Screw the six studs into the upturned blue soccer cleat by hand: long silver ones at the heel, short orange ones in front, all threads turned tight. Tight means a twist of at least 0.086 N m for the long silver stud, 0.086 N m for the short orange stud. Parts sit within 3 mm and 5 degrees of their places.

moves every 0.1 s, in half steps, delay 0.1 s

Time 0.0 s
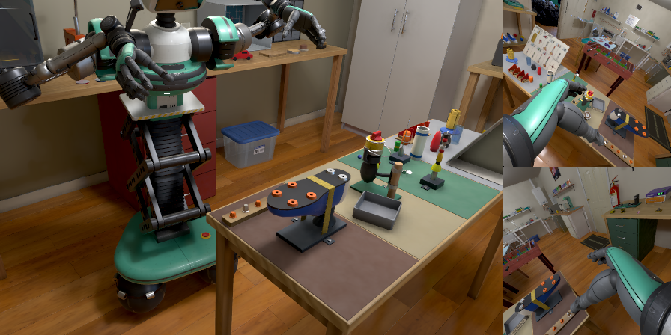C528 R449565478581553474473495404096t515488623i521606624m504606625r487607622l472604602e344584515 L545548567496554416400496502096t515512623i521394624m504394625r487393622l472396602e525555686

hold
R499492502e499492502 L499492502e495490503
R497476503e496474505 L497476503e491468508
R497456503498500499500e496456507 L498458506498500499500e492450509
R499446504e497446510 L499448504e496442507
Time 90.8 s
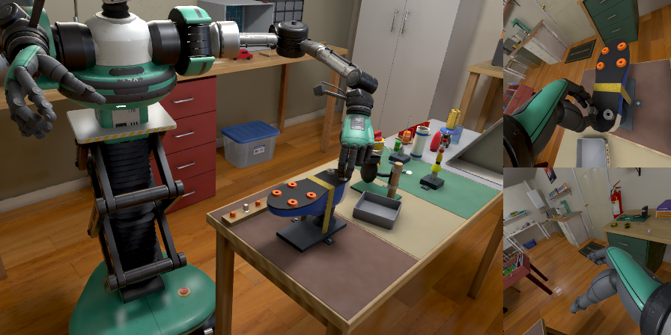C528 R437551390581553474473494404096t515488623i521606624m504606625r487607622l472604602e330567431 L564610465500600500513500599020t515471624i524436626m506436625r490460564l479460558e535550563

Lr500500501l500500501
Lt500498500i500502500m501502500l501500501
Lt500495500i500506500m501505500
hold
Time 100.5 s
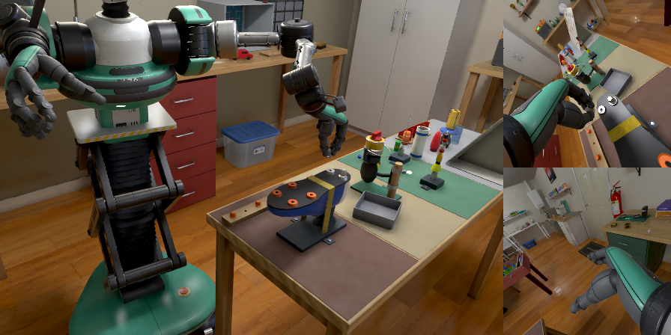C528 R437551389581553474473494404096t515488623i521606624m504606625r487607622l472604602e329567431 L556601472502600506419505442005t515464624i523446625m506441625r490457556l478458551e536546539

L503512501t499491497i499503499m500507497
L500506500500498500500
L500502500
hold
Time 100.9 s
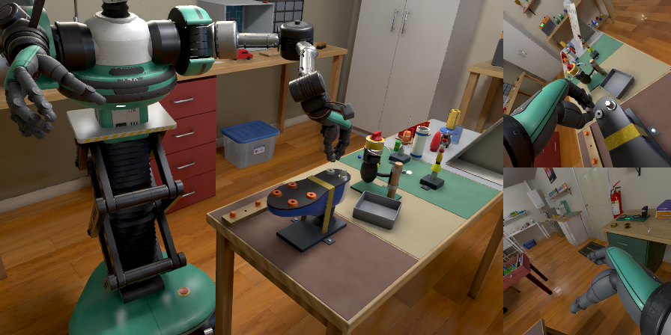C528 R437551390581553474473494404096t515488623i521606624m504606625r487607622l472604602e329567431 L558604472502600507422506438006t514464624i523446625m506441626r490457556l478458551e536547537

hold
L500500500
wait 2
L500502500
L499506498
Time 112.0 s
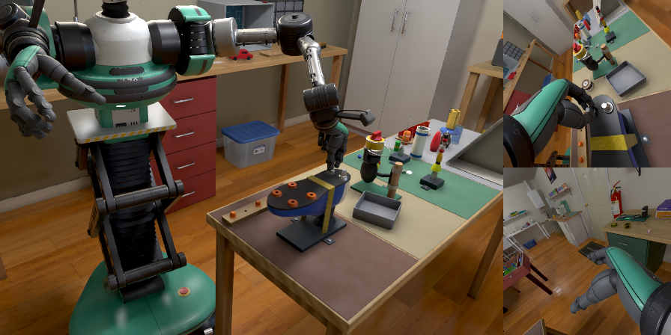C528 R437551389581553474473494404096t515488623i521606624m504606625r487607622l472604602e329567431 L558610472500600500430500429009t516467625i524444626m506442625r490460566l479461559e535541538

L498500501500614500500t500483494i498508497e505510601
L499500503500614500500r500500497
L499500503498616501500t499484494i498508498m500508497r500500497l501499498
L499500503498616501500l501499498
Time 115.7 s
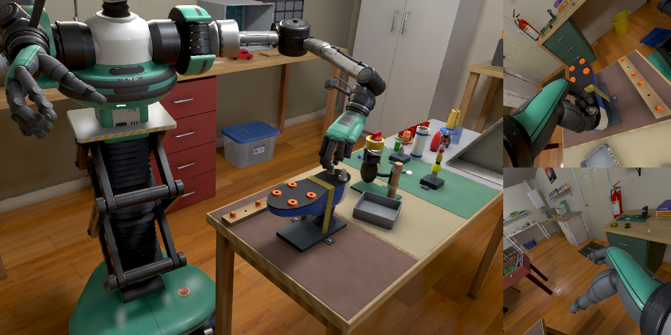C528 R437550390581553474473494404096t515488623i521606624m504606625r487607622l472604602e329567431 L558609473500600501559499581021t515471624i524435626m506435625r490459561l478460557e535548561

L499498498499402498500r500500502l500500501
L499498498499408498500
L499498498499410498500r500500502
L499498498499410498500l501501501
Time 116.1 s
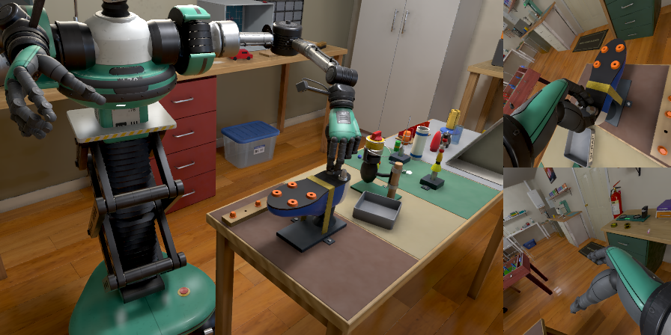C528 R437551390581553474473494404096t515488623i521606624m504606625r487607622l472604602e329567431 L558610473499600501483499599021t515471624i524435626m506436625r490459564l478460559e531552576

L499498498499406498500r500501501
L504502498500400500500r500501501
L503502497500396500500m500499501e520480449
L503500497502392499500
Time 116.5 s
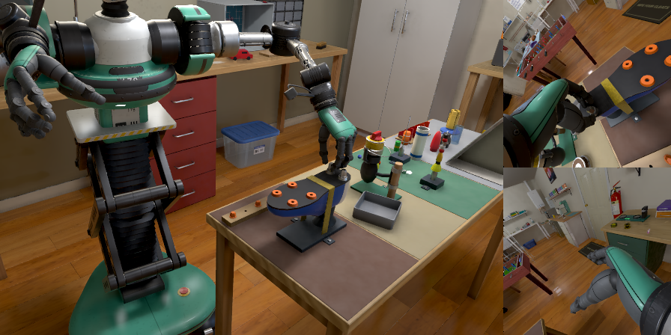C528 R436551390581553474473494404096t515488623i521606624m504606625r487607622l472604602e329567431 L558609473499600500431499573021t515471624i524435626m506436625r490460565l479461560e531552575

L501498497502388499500e525464407
L500500500502386499500
L503498501504386498500e511470387
L502500499504386500500
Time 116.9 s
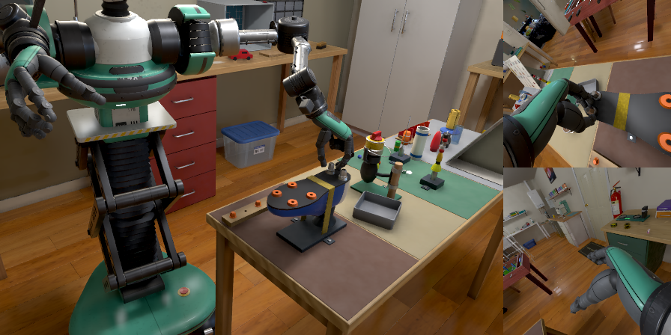C528 R437551390581553474473494404096t515488623i521606624m504606625r487607622l472604602e329567431 L558609472499600499400499493021t515471624i524435626m507435626r490460566l479461560e536545552

L502500499504384500500
L500500500503384501500e491498405
L498502501503386501500
L498502501503388501500e484504423
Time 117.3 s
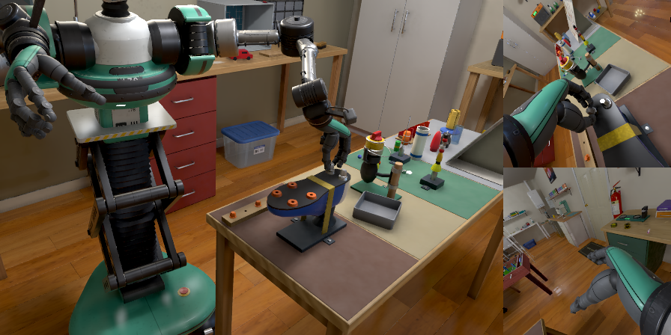C528 R437551389581553474473494404096t515488623i521606624m504606625r487607622l472604602e330567431 L559610472500600499438499422021t515471624i524435626m507435626r490460566l479461560e535544533

L498500501503400501500e482494438
L501498502502440499500
hold
hold
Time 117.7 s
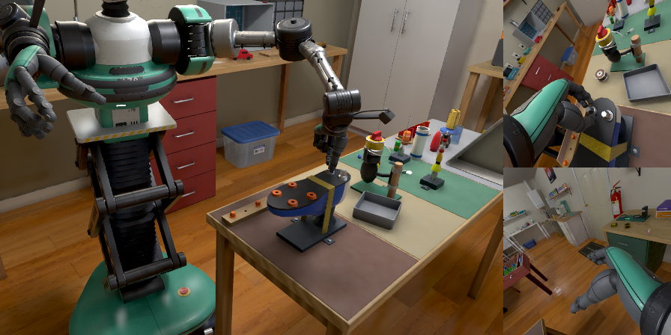C528 R437551389581553474473494404096t515488623i521606624m504606625r487607622l472604602e329567431 L558610472500600500489500401021t515471624i524435626m507435626r490460566l479461560e533544524

hold
L500498500500504500500t500497501i500505500m500505500
L500498500500506500500t500496501i500506500m500506500
L500498500500506500500t500495500i500506500m500506500
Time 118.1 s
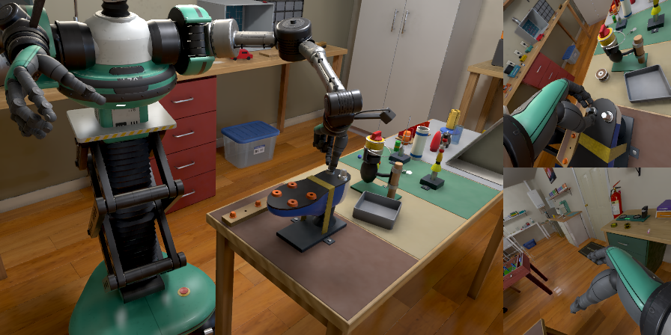C528 R437551389581553474473494404096t515488623i521606624m504606625r487607622l472604602e329567431 L558610472500600500488500401018t515470625i524437626m507437626r490460566l479461560e533544525

L500500500500510500500t500493500i499505500m500505500
L500500500500528500500t500494498i499503499m500503498
L500500500498548501500t501488496i499505498m499506497r500500498l500500498
L500500500498578501500t501484494i499506497m499508496r500500497e510482540
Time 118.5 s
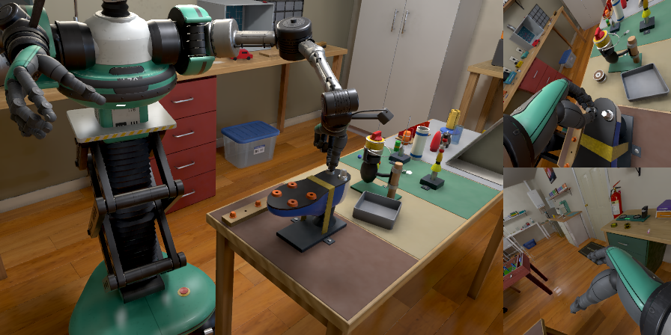C528 R437551389581553474473494404096t515488623i521606624m504606625r487607622l472604602e329567431 L558610472500600501478500402009t515466625i523443626m507442626r490460566l479461560e533543526

L500498500500600500500l501500497
L499498503500612500500t501485494i499506498r500500497
L499498503498614501500i499505498r500500497l501499497e508496593
L499498503498614501500t500484494m500508496
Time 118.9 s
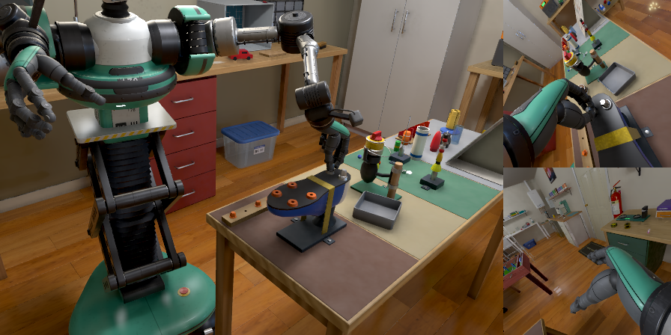C528 R436551389581553474473494404096t515488623i521606624m504606625r487607622l472604602e329567431 L558610472499600500423500436006t516464624i523445624m506443625r490460563l479461557e535541537

L498498501498614501500r500500497l500500498
L499498503500614500500l500500498
L499498503498616501500r500499497l500500498
L499498503498614501500
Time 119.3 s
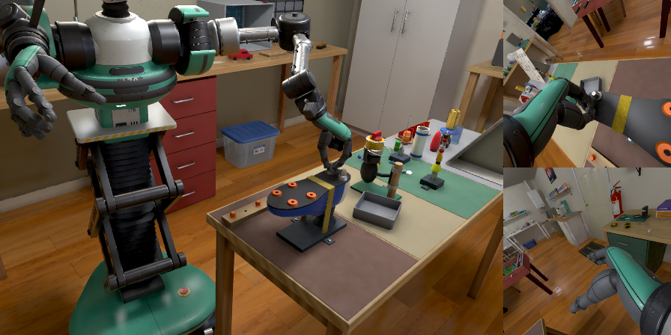C528 R437551390581553474473494404096t515488623i521606624m504606625r487607622l472604602e329567431 L558610472499600501401499513005t516464624i524445624m506443625r491460559l479461554e535545559

L502498504498610501500l500499498
L502498504498600501500t499485495i499506498r499499499
L502498504496592502500
L503498503496588502500
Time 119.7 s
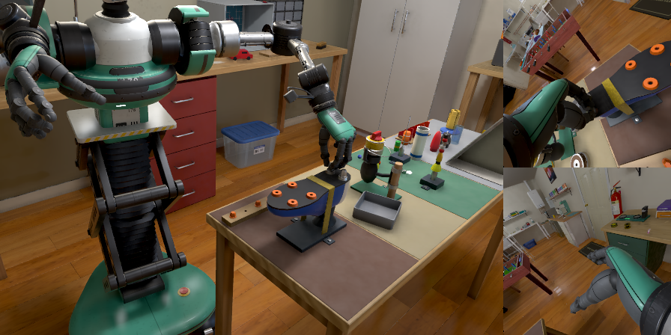C528 R437551390581553474473494404096t515488623i521606624m504606625r487607622l472604602e329567431 L558610472500600502446499584005t516463624i524444624m506442625r490459557l479459552e531552576

L504498503499588503500t498485495r500499499l500499499
L503498503499588503500
L503498503499592503500
L503498501499598503500
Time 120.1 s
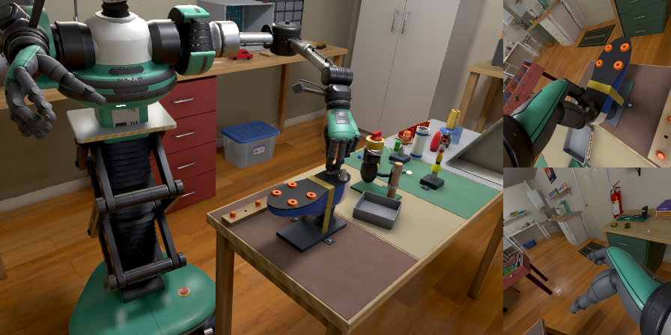C528 R437551390581553474473494404096t515488623i521606624m504606625r487607622l472604602e329567431 L558610473500600501499499600005t516463624i524444625m506442625r490458556l478459551e532552574

L504498500499606503500
L504498498499612503500
L502498499499614503500e516490382
L502498499499614503500
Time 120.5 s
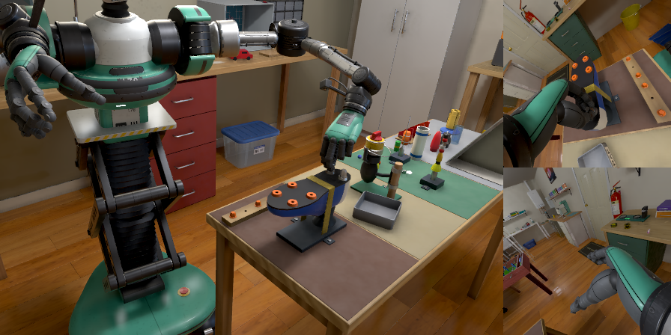C528 R437551390581553474473494404096t515488623i521606624m504606625r487607622l472604602e329567431 L558610473501600501567499574005t516463624i524444625m506441625r490458556l478458551e536549559

L501498497501616502500e496498372
L501498497501616502500
L499498498502590504500
L497498499503546503500
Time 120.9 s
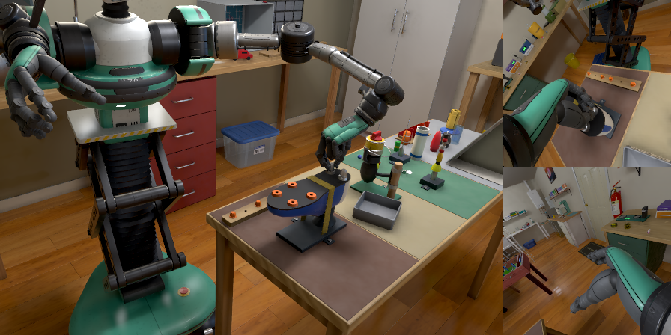C528 R437551389581553474473494404096t515488623i521606624m504606625r487607622l472604602e330567431 L559610473500600499600500491005t515463624i524445624m506441625r490458556l478458551e535549530

hold
hold
Lt498491497i499503499m500507497r500499499
hold
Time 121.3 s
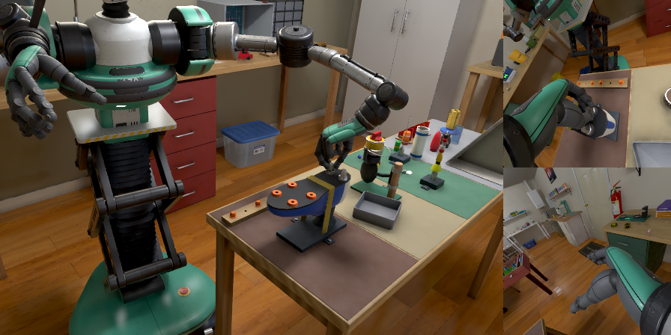C528 R437551390581553474473494404096t515488623i521606624m504606625r487607622l472604602e330567431 L558610473499600500598501480005t515463624i524445624m506441625r490458556l478458551e534549528

Lt499493497i499502499m500506498r500499500
L499496498500498500500t500497499i500501500m500502499r500500501
L500496500500496500500t500499500i500499500m500499500
L500496500500490500500t500501500i500499500m499498500r500501500
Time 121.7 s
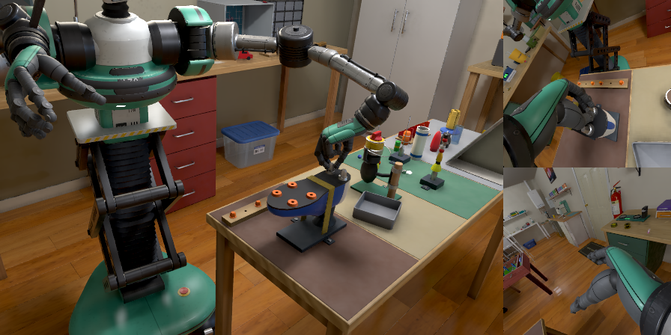C528 R437551390581553474473494404096t515488623i521606624m504606625r487607622l472604602e329567431 L558610473499600501598501481007t515465624i524444625m507441626r490457556l478458551e534549528

L498496501500480500500t500501500i500498500m499498500e503490516
L498498501500462500500t500502500i500497500m500498500
L500498500499440498500t500505500i500494500m500495500r500501501l500501501
L501500502499416498500i500494501m500496500r500503503l500501503
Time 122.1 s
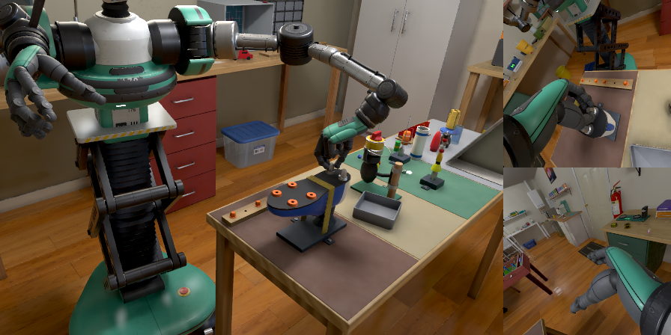C528 R437551389581553474473494404096t515488623i521606624m504606625r487607622l472604602e329567431 L558609473499600501600501501012t515467625i524442625m506438626r490458556l478458551e536548535

L501498502499396498500r500501506l500501503
L499498503500388500500i500497501r500501505l501501506e499498622
L498498501498386501500r500500504l500500504
L498498501497388499500i500499500l500500502
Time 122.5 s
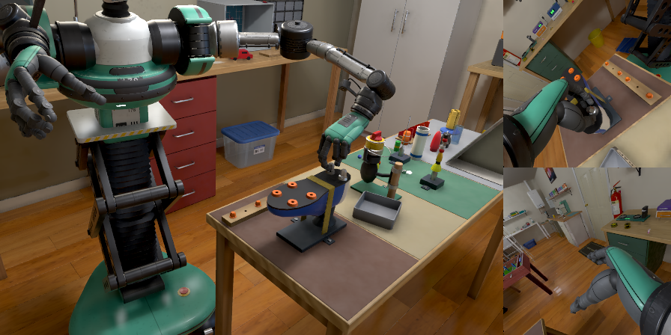C528 R437551390581553474473494404096t515488623i521606624m504606625r487607622l472604602e329567431 L558610473500600501574499568021t515471625i524436626m506435626r490460562l478460556e536548558

L498500501499392498500r500500502l500500502
L498498501499398498500r500500502
L499498498499406498500
L499498498498410501500r500500502l500500501
